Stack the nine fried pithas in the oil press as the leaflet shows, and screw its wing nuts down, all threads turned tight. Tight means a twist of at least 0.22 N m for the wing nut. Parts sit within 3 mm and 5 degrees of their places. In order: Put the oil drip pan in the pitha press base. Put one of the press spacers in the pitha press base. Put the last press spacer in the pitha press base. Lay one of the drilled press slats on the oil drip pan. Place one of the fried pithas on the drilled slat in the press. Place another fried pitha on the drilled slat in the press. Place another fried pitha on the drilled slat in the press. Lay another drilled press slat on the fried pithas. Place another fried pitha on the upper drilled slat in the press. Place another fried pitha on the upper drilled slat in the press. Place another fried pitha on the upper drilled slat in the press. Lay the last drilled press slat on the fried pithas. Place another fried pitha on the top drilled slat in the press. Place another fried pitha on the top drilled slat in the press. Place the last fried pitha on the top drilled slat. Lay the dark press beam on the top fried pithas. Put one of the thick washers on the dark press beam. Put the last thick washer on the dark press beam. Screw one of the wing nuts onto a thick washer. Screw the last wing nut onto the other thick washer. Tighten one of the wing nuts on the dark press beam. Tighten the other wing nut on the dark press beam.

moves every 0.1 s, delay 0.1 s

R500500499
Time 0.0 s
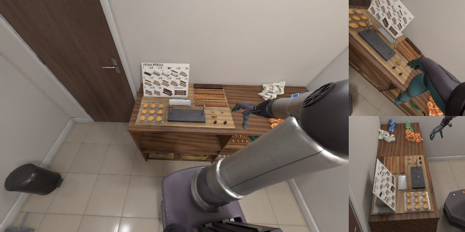C553 R590641352500600500484500599096t515488623i521606624m504606625r487607622l472604602e557533272

Rm500498500
Ri498500500m500481499r500489501l500498501
Ri496500500m500456485r500458494l502476507
Ri495500500m502445462r502437467l506446496
Rm502460457r503450448l507440468
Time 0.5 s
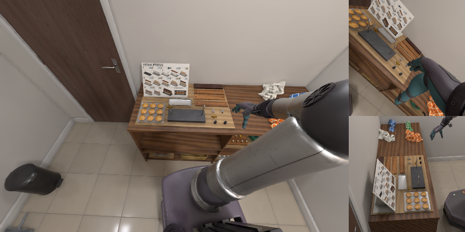C553 R590641352500600500484500599091t515488623i519605624m504583622r487589622l472597606e557533272

Ri498500500m502483470l505462455
Rl501489465
Rm500499494l500500486
R499499500t500501500i500499500m500500495r500501495l500501494
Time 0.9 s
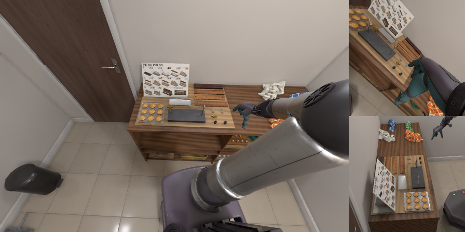C553 R590641352500600500484500599071t515488623i516605624m506544579r490539571l479538566e557533272

R494499507t500505501i500496501
R485498518500501500500i500496501
R475498532500502500500t500503501
R467496542
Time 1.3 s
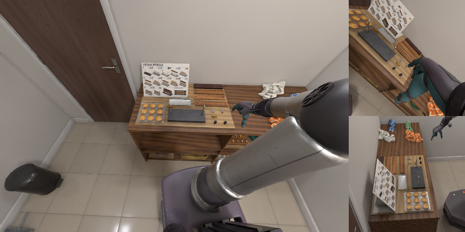C553 R588641354500600500484500599066t515492624i516602625m506544574r490540566l478539560e557533273

R462495548500502500500
R460493551500503500500
R459492551501503500500
R459491551501503500500
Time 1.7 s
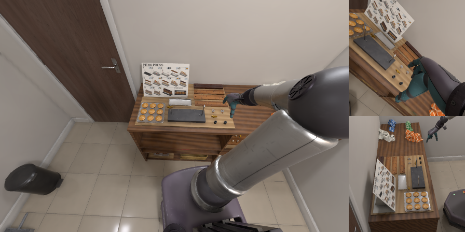C553 R576640370500600499486501599065t515493624i516601625m506544574r490540566l479539560e556534279

R460491550501503500500
R460490551501503500500
R460490551500503500500
R460490550500503500500
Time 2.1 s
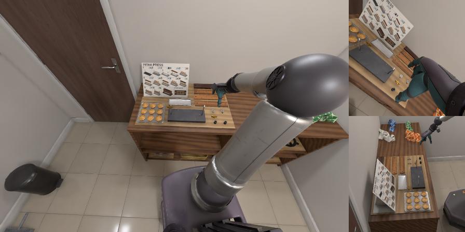C553 R562637388500600500490500599064t515493624i515601625m506544574r490540566l479539560e552535290

R460491550500504500500
R460491550501504500500
R460492550501504500500
R460492550
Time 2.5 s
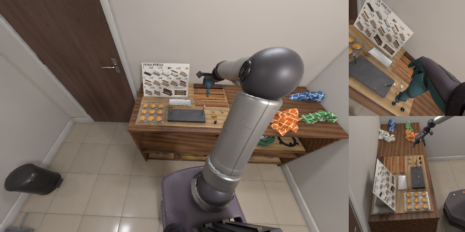C553 R549634406500600499494501600064t515493624i516601625m506544574r490540566l479539560e545538302

R460494550501503499500
R460495550501503499500
R460496550501503500500
R460497550501503500500
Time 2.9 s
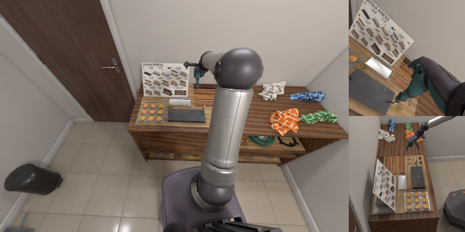C553 R535632423500600500498500600064t515493624i516601625m506544574r490540566l479539560e535545315

R461499550500503500500
R461502549500503500500
R466504543
R472505535501502500500
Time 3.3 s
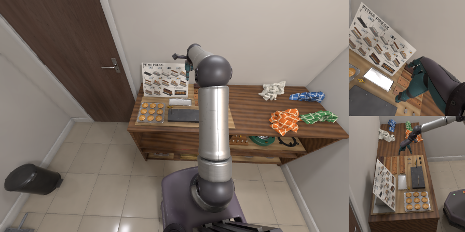C553 R520632443500600499502501600064t515493624i516601625m506544574r490540566l479539560e525560331

R482503523
hold
R498500503
hold
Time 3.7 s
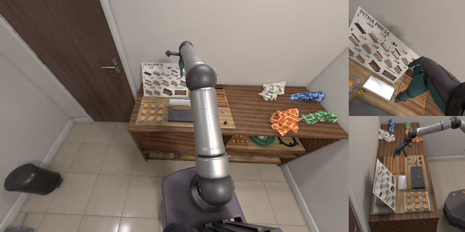C553 R514633451500600499503501600064t515493624i516601625m506544574r490540566l479539560e522567336

hold
hold
hold
R501498498
R502498498
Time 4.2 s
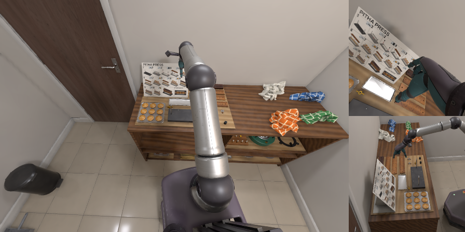C553 R514634451500600500503500600064t515493624i516601625m506544574r490540566l479539560e522567336

hold
hold
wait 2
R501500498
R501504498e500506501
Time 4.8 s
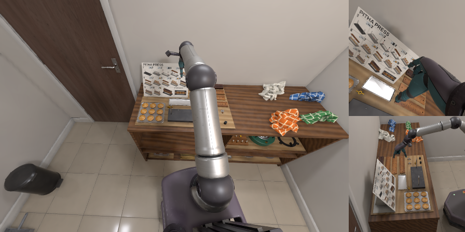C553 R514633451500600500503500600064t515493624i516601625m506544574r490540566l479539560e522567336

R500508499e500511501
R500515499e500518501
R500519499e500523501
R501525499e500527501
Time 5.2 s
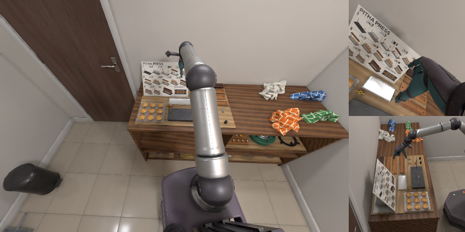C553 R514634451500600500503500600064t515493624i516601625m506544574r490540566l479539560e522566336

R501529499e499528501
R501530499e499528502
R501528498e499527502
R501525498e500527501
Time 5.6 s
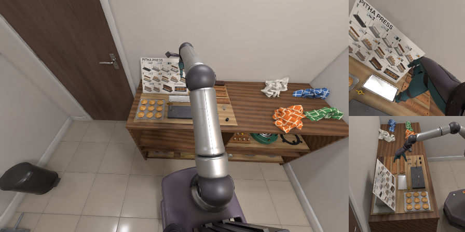C553 R514635451500600500503500600064t515493624i516601625m506544574r490540566l479539560e522566336

R501524498e500527501
R501525499e500528501
R501525499e500528501
R501525499e500528501
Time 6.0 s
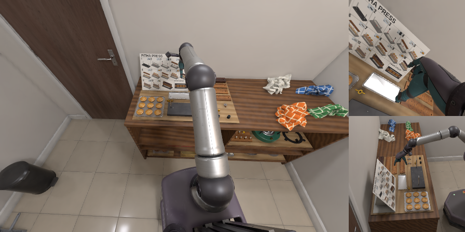C553 R514635451500600500503500600064t515493624i515601625m506544574r490540566l479539560e522566336

R501524499e500528501
R501525499e500528501
R501525499e500528501
R500526499e500528501
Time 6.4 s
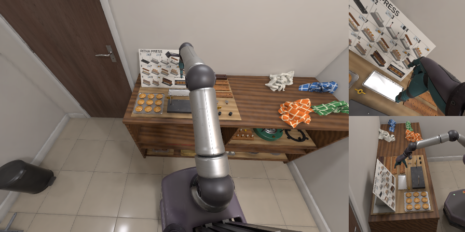C553 R514635451500600500503500600064t515493624i516601625m506544574r490540566l479539560e522566336

R500525499e500527501
R500524499e500526501
R501523499e500526501
R501524499e500526501
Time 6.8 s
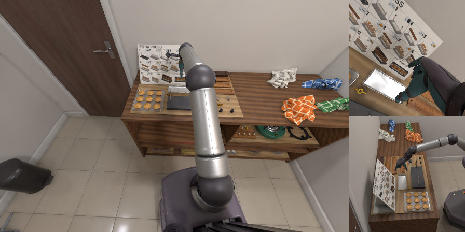C553 R514635451500600500503500600064t515493624i516601625m506544574r490540566l479539560e522566336

R501523499e500526501
R501522499e500526501
R501522499e500526501
R501522499e500526501
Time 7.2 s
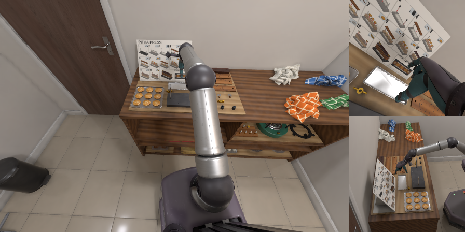C553 R514635451500600500503500600064t515493624i516601625m506544574r490540566l479539560e522566336

R501524499e500526501
R500524499e500526501
R500524498e500526501
R500524499e500527501
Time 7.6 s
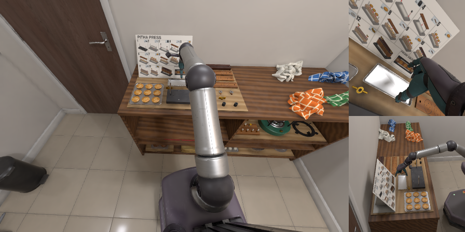C553 R514635451500600500503500600064t515493624i515601625m506544574r490540566l479539560e522566336

R501524499e500527501
R501522499e500526501
R501517499e500525500
R501511499e500518500
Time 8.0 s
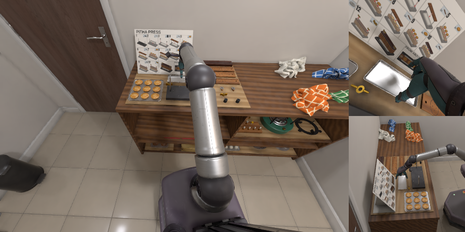C553 R514635451500600500503500600064t515493624i516601625m506544574r490540566l479539560e522566336

Re500511500
hold
hold
hold
R502501499500500512500
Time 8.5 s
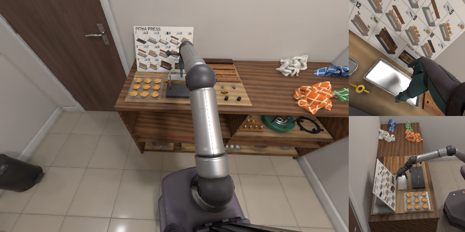C553 R514633451500600500503500600064t515493624i516601625m506544574r490540566l479539560e522567336

R504502499501500522500
R506501500501500521500
hold
R500499499
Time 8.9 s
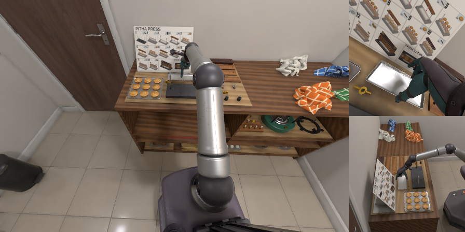C553 R514634451483599501503500600064t515493624i515601625m506544574r490540566l479539560e530566336

hold
hold
R502509497500501500500
R503518495500502501500
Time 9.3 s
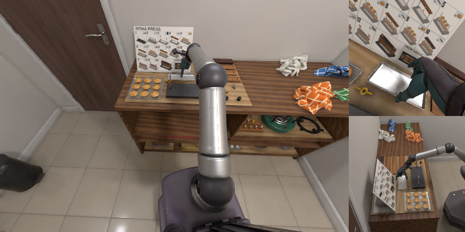C553 R514633451480598501503500600064t515493624i516601625m506544574r490540566l479539560e531566336

R503525495
R502524496500502500500
R501518498
R500511498
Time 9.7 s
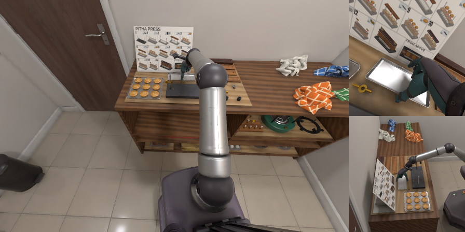C553 R515640450479598501505500600064t515493624i515601625m506544574r490540566l479539560e532566336

hold
Rt500506500i500493500
R500500499t500511500
Ri500494500
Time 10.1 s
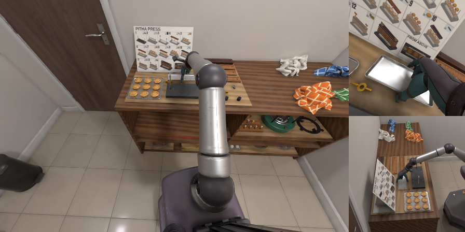C553 R515643450479598501505500600062t515494625i516599625m506544574r490540566l479539560e531567337

Rt500499500
Rt500501501i500492501m500500499r500500499l500501499
Rt500507501i500488501m500500497r500500497l501500497
R501500499t500512501i500488501l501500497
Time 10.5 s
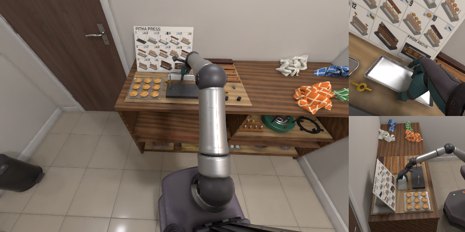C553 R515644450479598501505500600056t515498625i515594625m506544574r490540566l478539560e531567337

Rt500513501m500500497r500500497l501501497
Rt500514501i500488501m500500497r500500497l501501497
Rm500500497r500500497
R501492499t500513501m500500497r500500497l500500498
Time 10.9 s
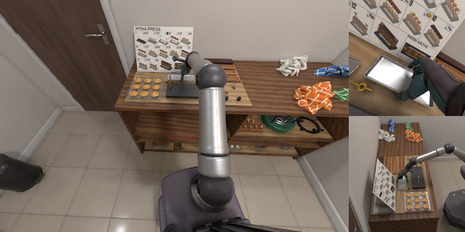C553 R515644450479598501505500600054t515499625i515593625m506544570r490540562l479540556e531567337

R503480498
R506462495i501487501m500500497r500501497l500500498
R511448490
R514439486m500500497l500501498
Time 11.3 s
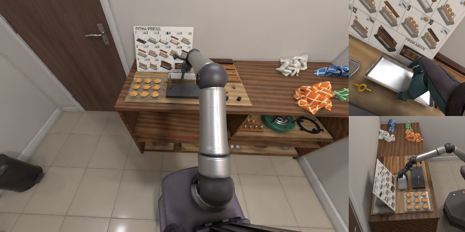C553 R516639449479598501505500600054t515499625i515593625m506544567r490540559l479540553e532565335

R516436481r499501498
R515436477m500501498
R516437472
R515441466r500502499l500501499
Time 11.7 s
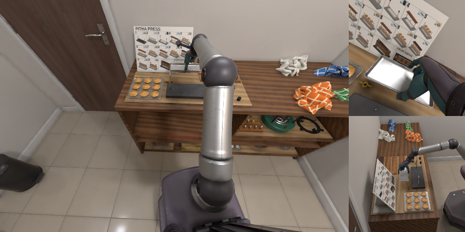C553 R520617444479598501505500600054t515499625i515593625m506544564r490542557l479541552e534555327

R515447459
R514465453
R512491449499499500500
R509520454
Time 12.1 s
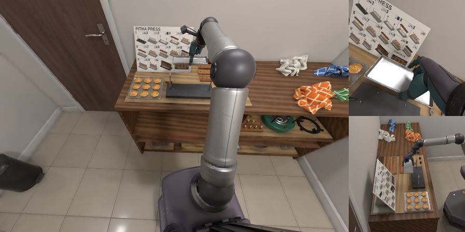C553 R525599431479598502506499600055t515499625i515593625m506545563r490543556l478542551e536544314

R506544465
R503558477
R501565486
R500560492
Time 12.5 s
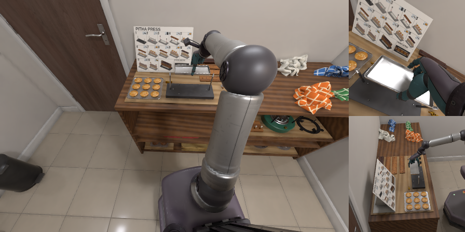C553 R528611418479598501505500600055t515499625i515593625m506545563r490543556l478542551e537539305

R500550495
R501535498
hold
R500506499
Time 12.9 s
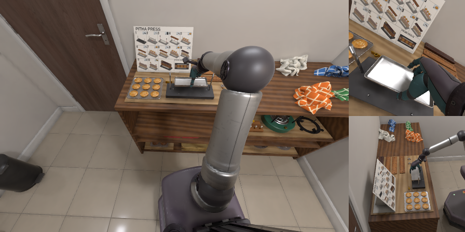C553 R527629416479598500505501600055t515499625i515593625m506545563r490543556l478542551e539541308

hold
hold
hold
R501499499
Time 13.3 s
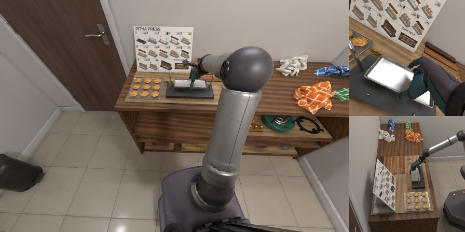C553 R527631416479598501505500600055t515499625i515593625m506545563r490543556l478542551e539541309

R501500498
R499503489
R497507481501501500500
R497510481
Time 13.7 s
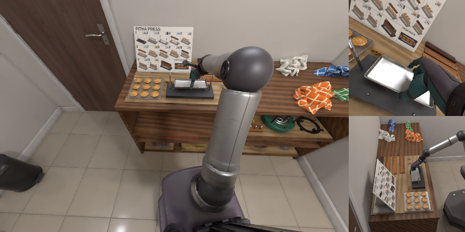C553 R527632415479598500505501600055t515499625i515593625m506545563r490543556l478542551e539541308

R498513487
R500511494
R500508498t502513501i500487501
hold
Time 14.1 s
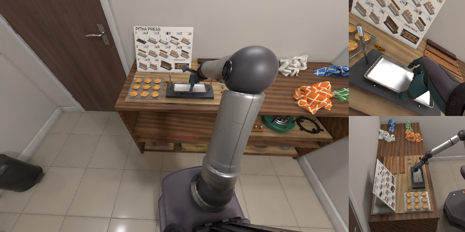C553 R526636411480598502506500600055t515499625i515593625m506545563r490543556l478542551e539540307

Rt501510501i500490501
R500500499t499503500i500497500
Rt499499500i501501500
Rt499497500i500503500
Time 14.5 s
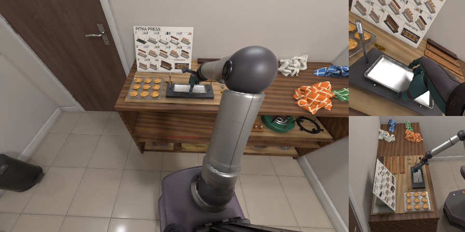C553 R526637411480598501505500600055t516499625i515593625m506545563r490543556l478542551e539540307

Rt500495500i501505500
Rt500495500i500506500m500499505r500498504l500498504
R501500499t500498500m500498507r500499503l500499503
Rm500499507r500498507l501498505
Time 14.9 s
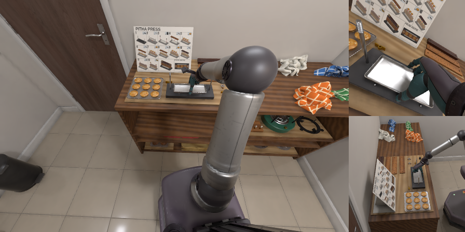C553 R526637411480598501505500600064t515493624i515600625m506544564r490543557l478541551e539540307

R501498499i500499500m500500506r500499504
R505486500r500500504l500500502
R510471503t500505500i500495500m500501503r500499504l500500504
R519457508500499501500t500511500i500487500
